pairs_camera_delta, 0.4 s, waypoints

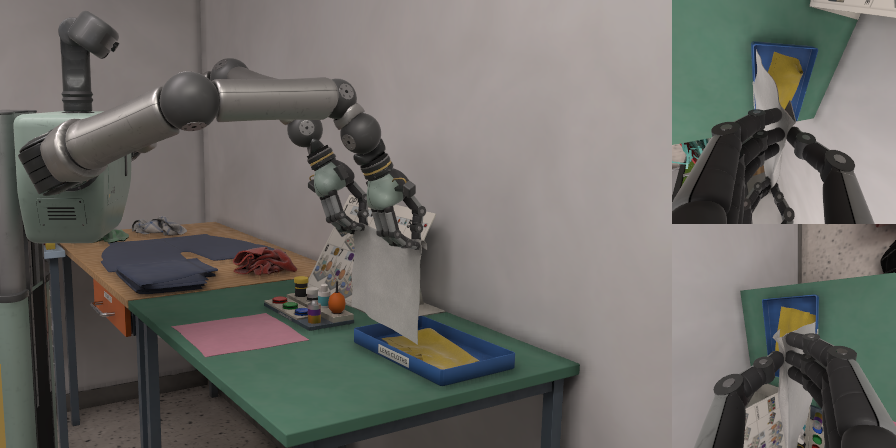R 149 28 1517, 44 85 29, -75 52 -40, 0, tips 0 -9 144, 23 11 146, 0 8 146, -23 11 147. L 49 -2 1683, 49 86 9, 75 -48 46, 0, tips 0 11 145, 23 -11 147, 0 -7 144, -23 -11 147. Base. Camera 566, 0 -99 -17

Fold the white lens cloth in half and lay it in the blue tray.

R: position x=+20 y=+4 z=+8 rotation rx=-0.3 ry=+0.4 rz=-2.7 thumb thumb_x=+0 thumb_y=+5 thumb_z=-2 index index_x=+0 index_y=+0 index_z=+0 middle middle_x=+0 middle_y=-9 middle_z=-4 ring ring_x=+0 ring_y=+0 ring_z=+0 | L: position x=+19 y=+3 z=+9 rotation rx=-0.3 ry=+0.4 rz=-2.3 thumb thumb_x=+0 thumb_y=-6 thumb_z=-3 index index_x=+0 index_y=+0 index_z=-1 middle middle_x=+0 middle_y=+9 middle_z=-4 ring ring_x=+0 ring_y=+0 ring_z=+0 | base forward=+0 left=+0 turn_left=+0.0
